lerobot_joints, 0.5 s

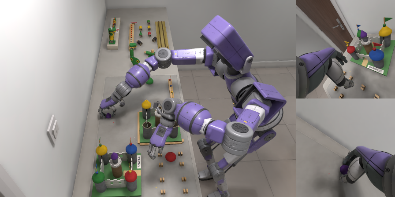R joints 118 22 -110 54 -112 50 -118, 728 -182 867, 0 0 -100, 97 -26 0, 38, tips 15 20 124, 24 74 125, 6 73 125, -10 40 66. L joints 143 45 -110 111 70 -94 108, 539 221 1019, 0 0 -100, -70 -71 0, 63, tips 15 -8 125, 24 -86 126, 6 -86 125, -10 -40 66. Torso joints 398. Base. Camera 715 859 1976, -15 -70 -69, -97 23 -2
{"right_j1.pos": 117.6, "right_j2.pos": 22.1, "right_j3.pos": -110.4, "right_j4.pos": 54.2, "right_j5.pos": -112.5, "right_j6.pos": 50.2, "right_j7.pos": -117.7, "right_grip.pos": 40, "right_thumb_x.pos": 14.7, "right_thumb_y.pos": 20.4, "right_thumb_z.pos": 124.1, "right_index_x.pos": 24.1, "right_index_y.pos": 73.7, "right_index_z.pos": 124.9, "right_middle_x.pos": 6.2, "right_middle_y.pos": 73.3, "right_middle_z.pos": 125.3, "right_ring_x.pos": -10.0, "right_ring_y.pos": 40.5, "right_ring_z.pos": 65.9, "left_j1.pos": 142.7, "left_j2.pos": 45.3, "left_j3.pos": -109.9, "left_j4.pos": 110.8, "left_j5.pos": 69.5, "left_j6.pos": -93.6, "left_j7.pos": 108.1, "left_grip.pos": 66, "left_thumb_x.pos": 15.2, "left_thumb_y.pos": -7.7, "left_thumb_z.pos": 124.7, "left_index_x.pos": 24.1, "left_index_y.pos": -85.9, "left_index_z.pos": 125.5, "left_middle_x.pos": 6.4, "left_middle_y.pos": -85.9, "left_middle_z.pos": 125.4, "left_ring_x.pos": -9.8, "left_ring_y.pos": -39.9, "left_ring_z.pos": 65.6, "t1.pos": 397.7, "forward.pos": 0.0, "left.pos": 0.0, "turn_left.pos": 0.0}

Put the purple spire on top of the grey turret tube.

{"right_j1.pos": 117.2, "right_j2.pos": 21.9, "right_j3.pos": -110.5, "right_j4.pos": 53.8, "right_j5.pos": -112.7, "right_j6.pos": 49.8, "right_j7.pos": -117.5, "right_grip.pos": 26, "right_thumb_x.pos": 14.8, "right_thumb_y.pos": 24.6, "right_thumb_z.pos": 124.1, "right_index_x.pos": 24.1, "right_index_y.pos": 66.3, "right_index_z.pos": 124.9, "right_middle_x.pos": 6.2, "right_middle_y.pos": 66.2, "right_middle_z.pos": 124.9, "right_ring_x.pos": -10.0, "right_ring_y.pos": 40.1, "right_ring_z.pos": 65.3, "left_j1.pos": 142.7, "left_j2.pos": 45.3, "left_j3.pos": -109.9, "left_j4.pos": 110.8, "left_j5.pos": 69.5, "left_j6.pos": -93.6, "left_j7.pos": 108.1, "left_grip.pos": 66, "left_thumb_x.pos": 15.4, "left_thumb_y.pos": -8.0, "left_thumb_z.pos": 124.7, "left_index_x.pos": 24.1, "left_index_y.pos": -86.3, "left_index_z.pos": 125.5, "left_middle_x.pos": 6.3, "left_middle_y.pos": -85.2, "left_middle_z.pos": 125.5, "left_ring_x.pos": -9.8, "left_ring_y.pos": -39.9, "left_ring_z.pos": 65.7, "t1.pos": 397.7, "forward.pos": 0.1, "left.pos": 0.0, "turn_left.pos": 0.0}
